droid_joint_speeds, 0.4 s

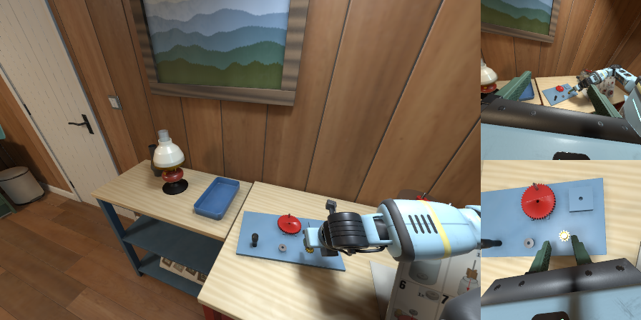R joints 97 71 -112 128 -139 66 87, 415 -351 925, 46 -13 -88, -27 -96 0, 40. L joints 60 59 0 131 -72 60 2, 367 202 1364, 45 -88 -14, -89 -46 2, 110. Torso joints 499. Base. Camera 125 -24 1448, 83 -23 -51, -27 -96 0

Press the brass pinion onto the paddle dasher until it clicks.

[-0.07, -0.03, -0.01, -0.10, -0.05, -0.09, -0.01, 0.64, 0.00, 0.00, -0.01, 0.00, 0.00, 0.00, 0.00, 0.00, 0.000, 0.000, 0.000, 0.000]
